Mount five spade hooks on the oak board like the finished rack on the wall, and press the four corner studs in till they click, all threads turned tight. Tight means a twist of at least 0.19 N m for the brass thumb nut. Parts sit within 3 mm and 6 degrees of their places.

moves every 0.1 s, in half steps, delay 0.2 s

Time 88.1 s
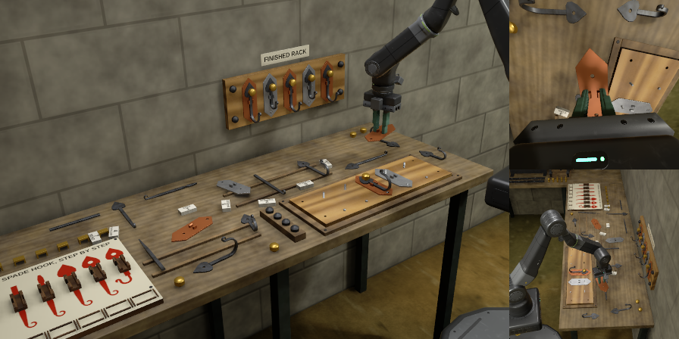C525 R596666653499600498583500445020e636536608

R543508435496416500500
R543512435495416502500
R544520437495416502500
R539528442496422503500
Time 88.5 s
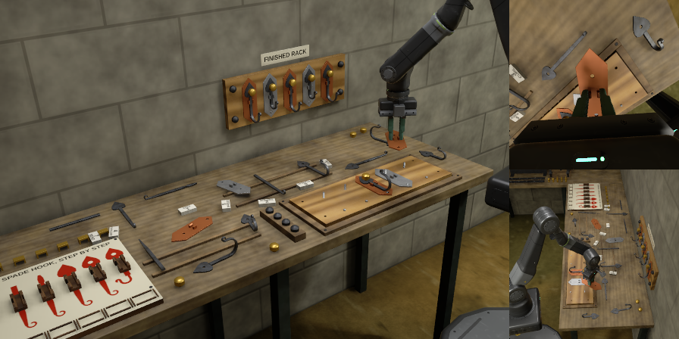C525 R605668639502600496600499505020e638532602

R531540456497448501500
R522546469498474499500
R511538483
R506526494
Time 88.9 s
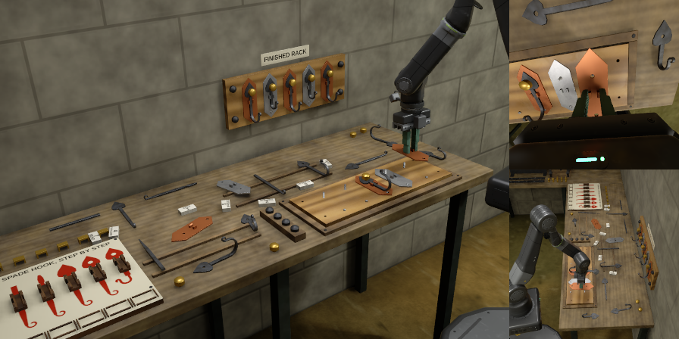C525 R612676628503600495586500550020e634534601

R504512497
hold
hold
hold
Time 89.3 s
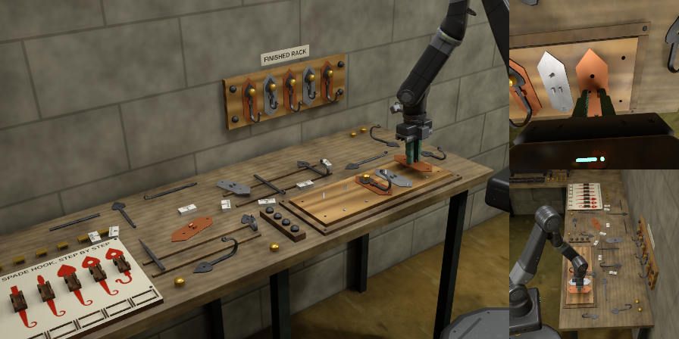C525 R613681627504600494585500552020e631536602

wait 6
R500498500
R501502503
R501506503
R502508501501500503500
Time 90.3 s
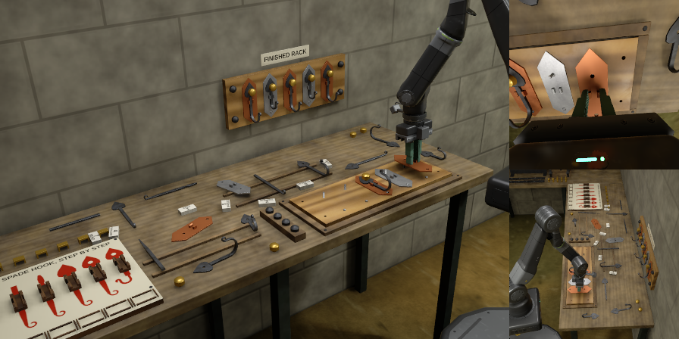C525 R613681627504600494586500552020e631537602

R503508499
R503508499
R501508498
R501508498
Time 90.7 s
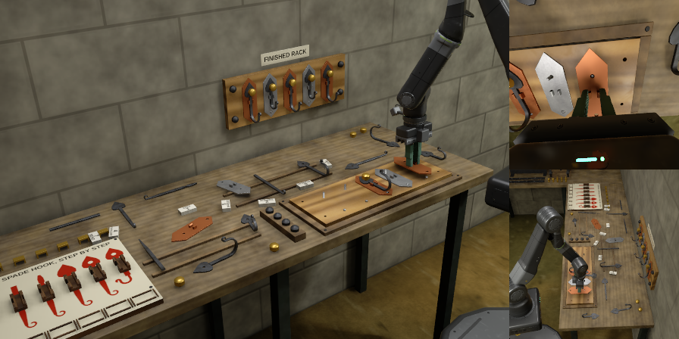C525 R613683627502600495586501552020e629538603

R503508499
R503508499
R503508499
R501508498
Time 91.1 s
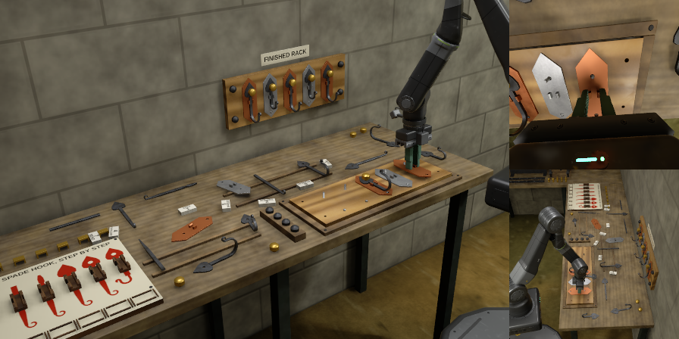C525 R613686627502600495586501552020e627540604

R500506500
hold
hold
R503498499
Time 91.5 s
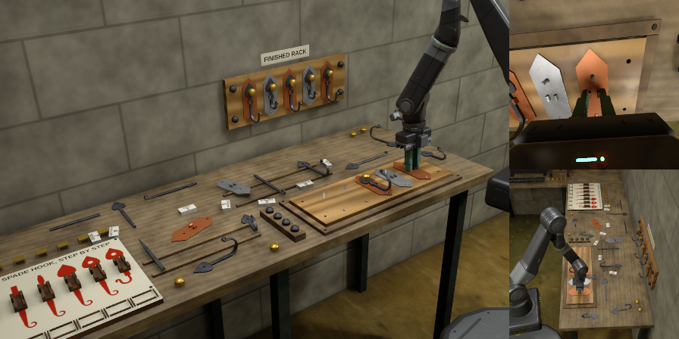C525 R613687627503600495586501552020e626541605

hold
hold
hold
hold
hold
R503498499500500500518
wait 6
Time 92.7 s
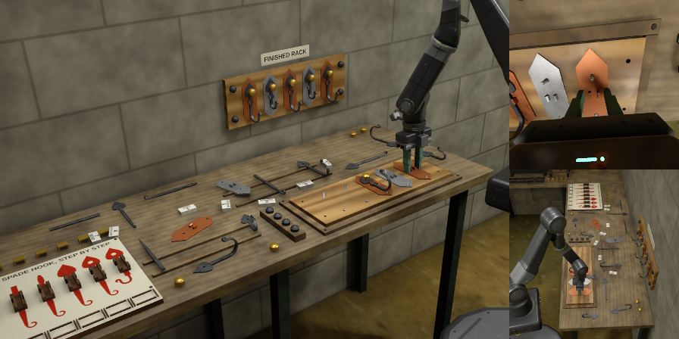C525 R613687627503600495586500552038e626541605

hold
R500486500
R499468502
R499442511501512498500
R499424522501530498490
R497422542503560499500
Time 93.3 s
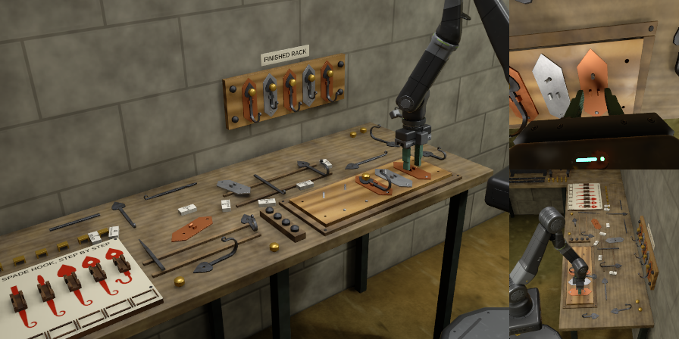C525 R612683628503600495586500551038e631536603

R497432560504586497500
R494448577503600495500
R492464585503602495500
R493478592504602497500
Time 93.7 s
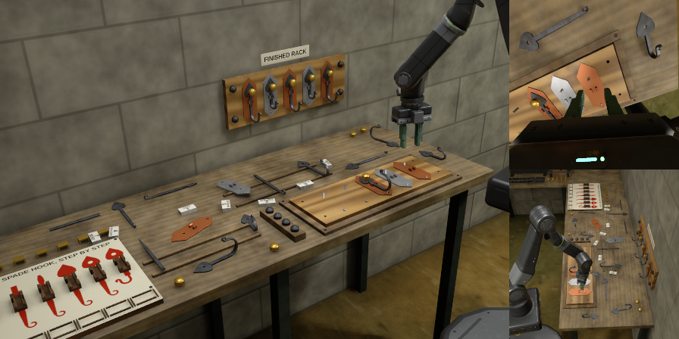C525 R611667638502600495600498503028e642530603

R492486594504602497500
R494492595504602497500
R494496595504602497500
R495500593504602497500
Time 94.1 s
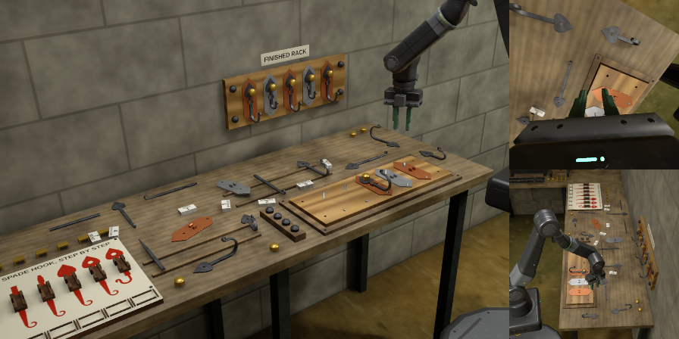C525 R609663658501600496574496432028e642534613

R494502595504602497500
R494504595503602499500
R493508592503602499500
R494518590503602499500
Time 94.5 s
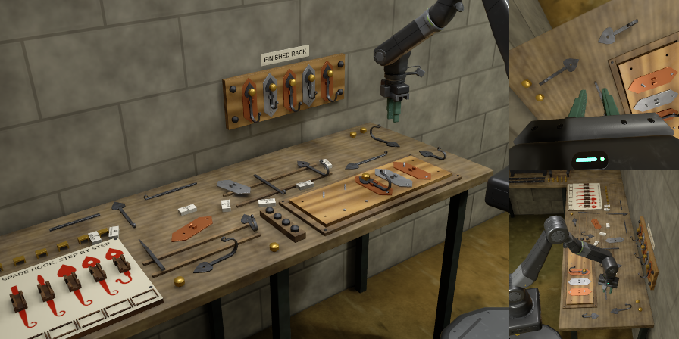C525 R607663679501600497506497400028e640541624

R492528585503598499500
R496542566502578501500
R496550544502556501500
R500542521502530501500
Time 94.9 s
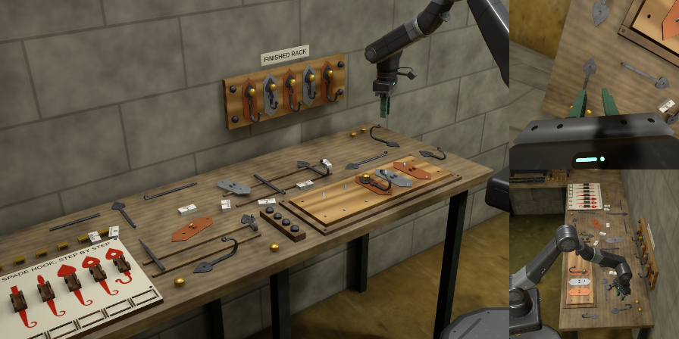C525 R606668699500600498438499422028e637552636

R500528504500510500500
R499512497
hold
R501498498
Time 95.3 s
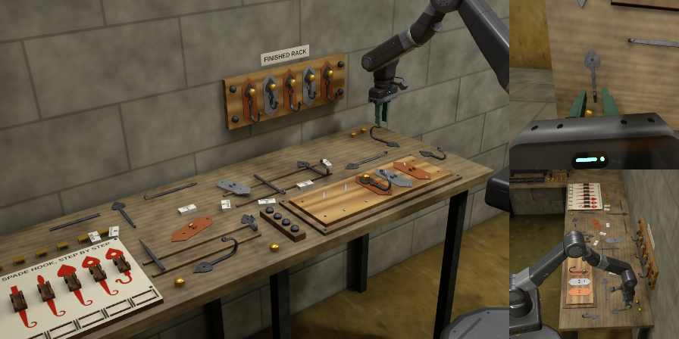C525 R605676703499600498424498436028e636557640

hold
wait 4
R501508498
R502520496503500499500
R502536496503502499500
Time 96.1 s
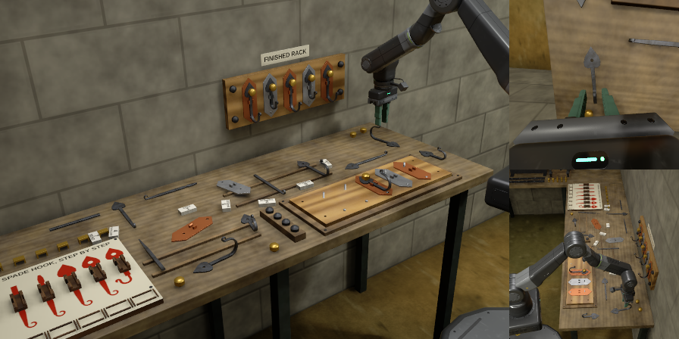C525 R605676703499600498424498435028e635557640

R502548496503502499500
R501550498
R501542498
R501532498
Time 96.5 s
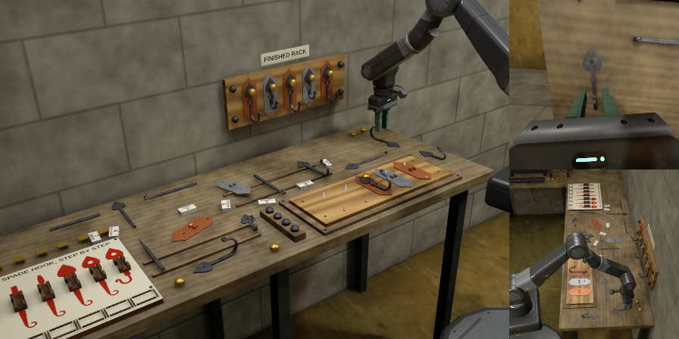C525 R606685702500600500423500436028e633562643

R501524498
R501516498
R501510498
R500504500
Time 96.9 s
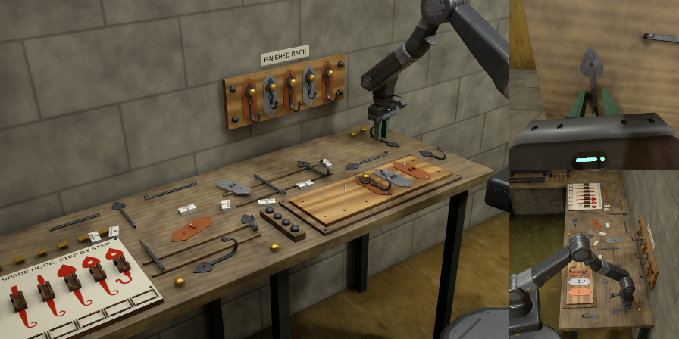C525 R606692702500600500423500436028e631566645

hold
hold
R501498498500500500472
hold
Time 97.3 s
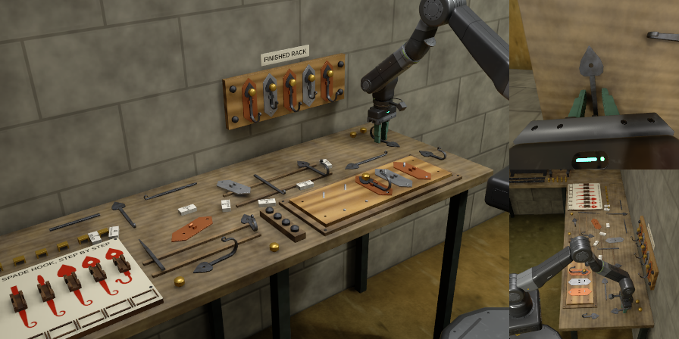C525 R606693703500600500423500436028e631566645

hold
hold
hold
hold
hold
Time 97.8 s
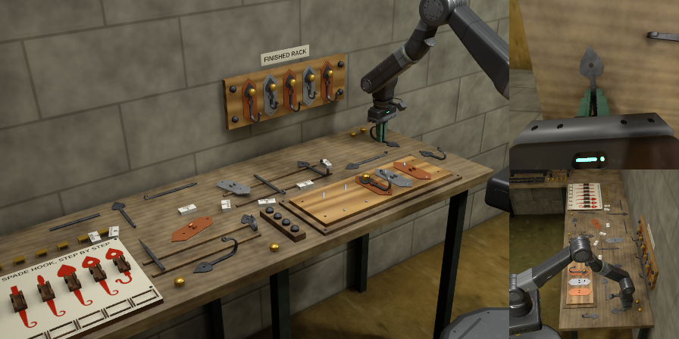C525 R605693703500600500423500436008e631566645

hold
R501484498
R502464496
R502440492
R503424486500496500500
R504412472500478500500
R505414457500454500500
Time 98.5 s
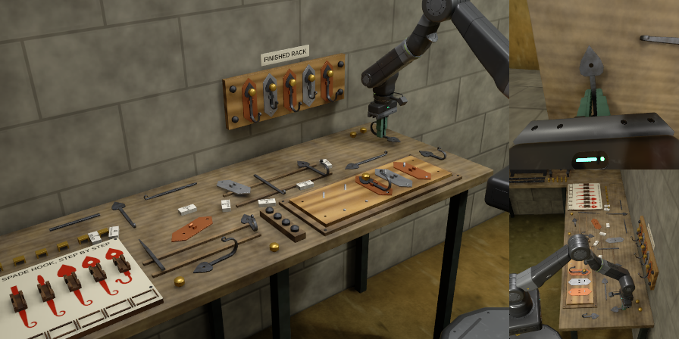C525 R606684702500600500423500436008e634559640

R507428442500432500500
R508444431500418500500
R510460423500412500500
R510470419501410498500
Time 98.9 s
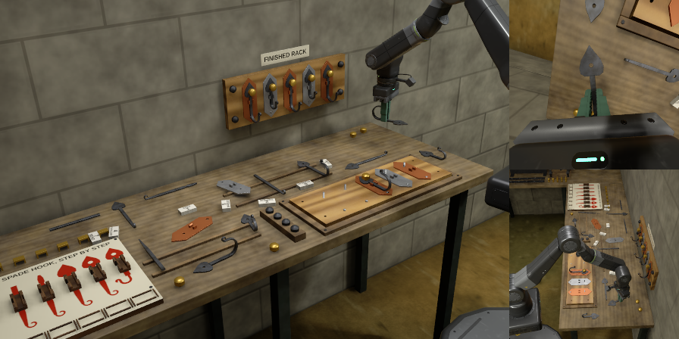C525 R607668692499600501454500411008e639545629

R510482416501410498500
R511490414498410499500
R511494413498410499500
R511496413500410500500
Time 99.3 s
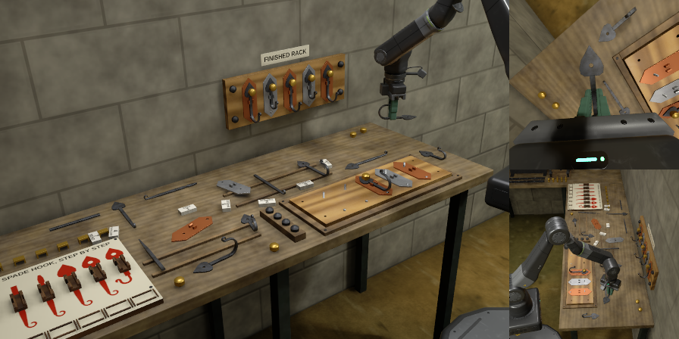C525 R609663674500600501520501402008e642536617

R511498413500410500500
R511500413500410500500
R511504413501410498500
R511508413501410498500
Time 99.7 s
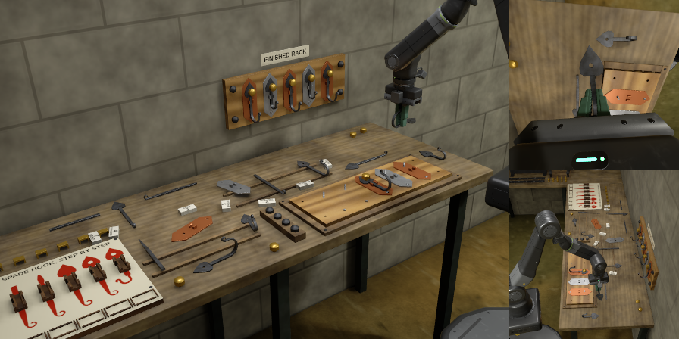C525 R611662655499600501577501436008e645530607

R511514414498410499500
R511520417498410499500
R510532423500410500500
R510546432500414500500
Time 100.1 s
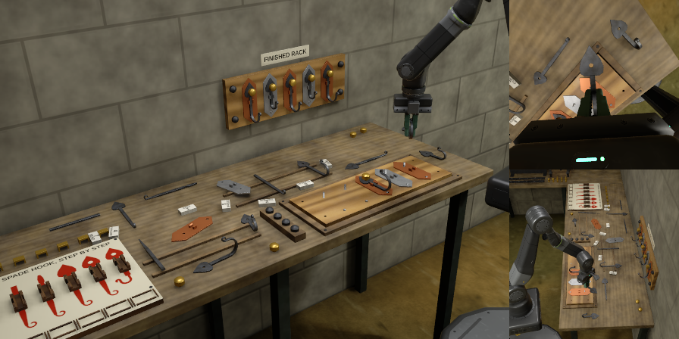C525 R613665637500600501600500499008e645528598

R507558449500440500500
R506560469498470499500
R503548486497488501500
R502532496
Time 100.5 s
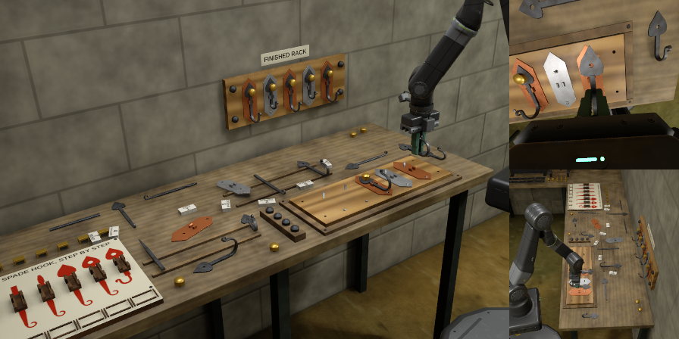C525 R615676624500600501587499549008e635532597

R503516499
hold
hold
hold
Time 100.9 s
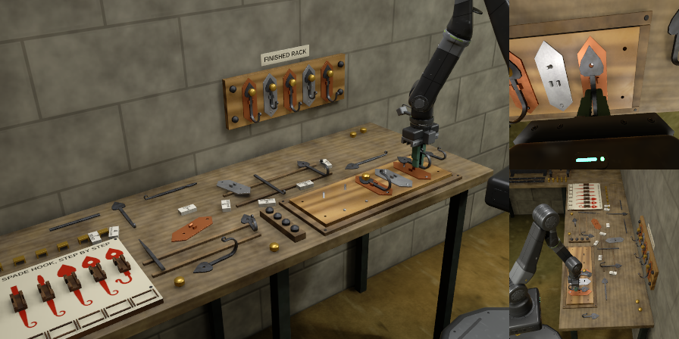C525 R615682623500600500585500552008e631535598

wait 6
R502500501502500501500
R503502504
R504506502
R502508501
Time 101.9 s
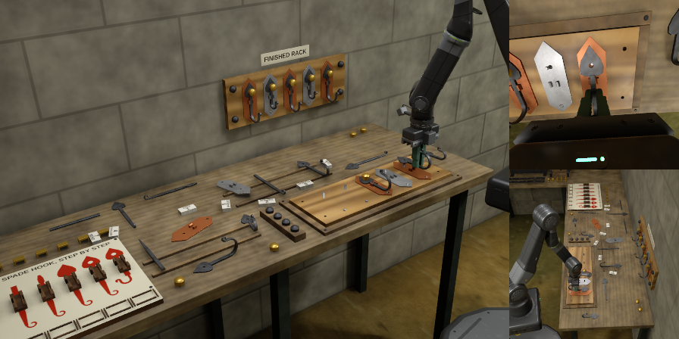C525 R615682623500600501586500552008e630536599

R502508501
R502508501
R501510498
R501510498
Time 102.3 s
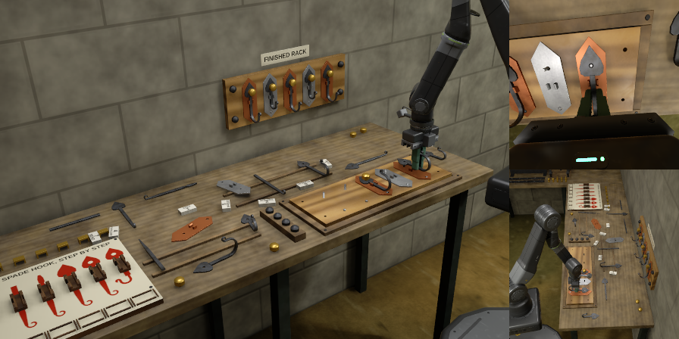C525 R615685624500600501586500552008e629537600

R502508501
R502508501
R501506498
hold
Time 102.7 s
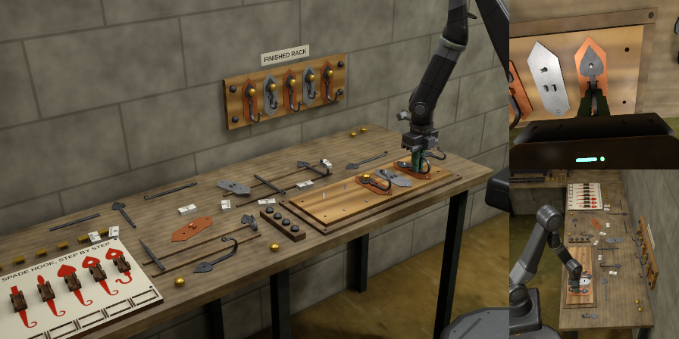C525 R615687623500600501586500552008e626539601

R503500499
hold
hold
R502500501500500500519
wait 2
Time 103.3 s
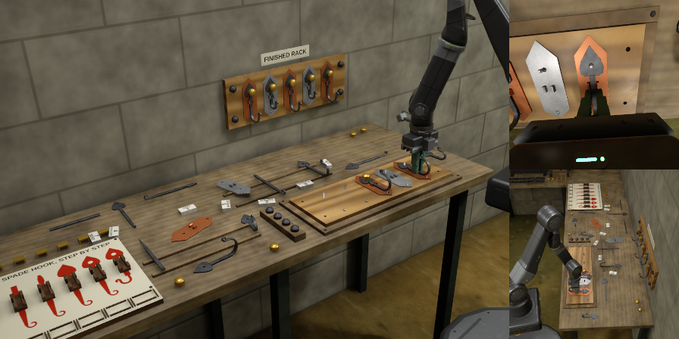C525 R615687623500600500586500552008e626539601

hold
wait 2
R501482498
R503464499
R503440499
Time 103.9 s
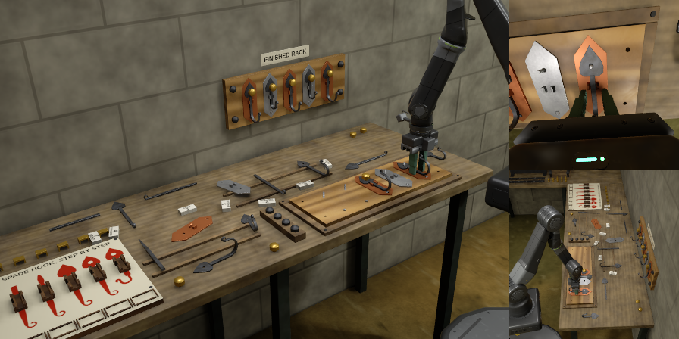C525 R615687623500600500586500552027e627539600

R501426507500502500500
R494428540500512500500
R486444579500524500514
R480466610500540500500
